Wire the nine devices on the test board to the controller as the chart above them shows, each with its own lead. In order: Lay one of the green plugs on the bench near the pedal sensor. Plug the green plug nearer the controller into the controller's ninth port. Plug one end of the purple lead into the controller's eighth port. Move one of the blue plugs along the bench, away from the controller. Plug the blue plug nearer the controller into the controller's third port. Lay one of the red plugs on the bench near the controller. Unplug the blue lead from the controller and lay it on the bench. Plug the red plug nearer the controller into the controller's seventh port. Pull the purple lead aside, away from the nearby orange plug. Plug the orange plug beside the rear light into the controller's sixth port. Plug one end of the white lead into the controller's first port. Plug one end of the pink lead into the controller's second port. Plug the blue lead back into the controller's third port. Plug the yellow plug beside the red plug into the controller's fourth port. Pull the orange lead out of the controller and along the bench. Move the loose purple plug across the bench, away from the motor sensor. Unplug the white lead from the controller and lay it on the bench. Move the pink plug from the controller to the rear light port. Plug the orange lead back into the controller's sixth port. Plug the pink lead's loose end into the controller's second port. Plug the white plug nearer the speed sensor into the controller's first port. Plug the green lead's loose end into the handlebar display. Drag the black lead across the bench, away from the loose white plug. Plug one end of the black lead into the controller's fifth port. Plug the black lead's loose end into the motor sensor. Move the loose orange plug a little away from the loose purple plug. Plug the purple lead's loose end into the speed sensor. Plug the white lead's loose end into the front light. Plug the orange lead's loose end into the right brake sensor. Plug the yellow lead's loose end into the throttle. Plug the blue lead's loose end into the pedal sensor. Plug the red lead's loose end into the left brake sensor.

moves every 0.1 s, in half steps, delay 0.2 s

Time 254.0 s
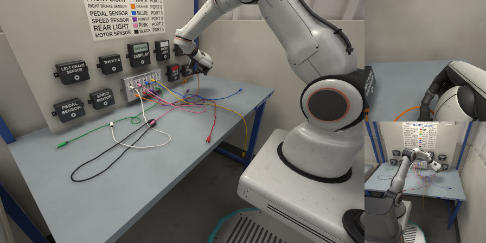C531 R522580522484589544594501534000t525555655i527573658m509564588r485561579l469559572e554484398

hold
hold
hold
hold
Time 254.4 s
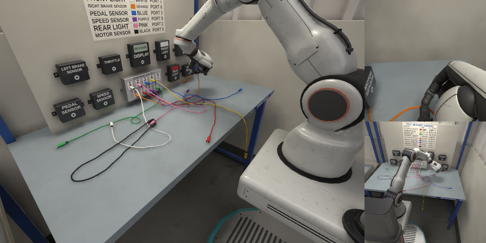C531 R522580522484588544594500534000t525555655i527573658m509564588r485561579l469559572e554484398

hold
hold
hold
hold
